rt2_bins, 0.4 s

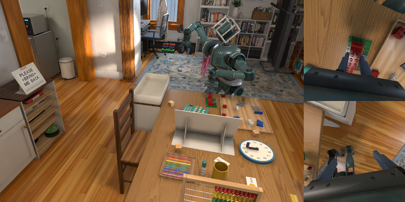R 321 -266 1054, 0 0 -100, 0 -100 0, 110. L 320 269 824, -1 1 -100, -88 48 1, 30. Base. Camera 1458 1794 1768, -30 -82 -49, -94 34 1

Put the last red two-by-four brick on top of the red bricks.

0 128 128 128 128 128 128 0 127 126 117 128 128 126 208 128 128 128
